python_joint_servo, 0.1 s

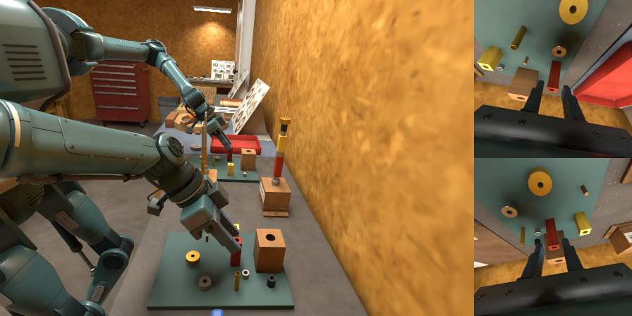R joints 87 50 -113 107 -141 53 -100, 541 -230 878, 60 0 -80, -1 100 0, 33. L joints 89 55 -116 106 -139 47 -104, 545 272 877, 61 0 -80, 1 100 0, 33. Torso joints 414. Base. Camera 507 -587 1203, 8 91 -40, 100 -6 7
right.servo_j([1.510, 0.880, -1.976, 1.872, -2.463, 0.919, -1.740])
right.gripper.move(0.033)
left.servo_j([1.552, 0.966, -2.031, 1.845, -2.434, 0.821, -1.813])
left.gripper.move(0.033)
torso.move(0.414)
base.move(0.000, 0.000, 0.000)

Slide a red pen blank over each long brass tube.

right.servo_j([1.468, 0.859, -1.978, 1.831, -2.512, 0.888, -1.720])
left.servo_j([1.511, 0.940, -2.028, 1.801, -2.471, 0.794, -1.790])
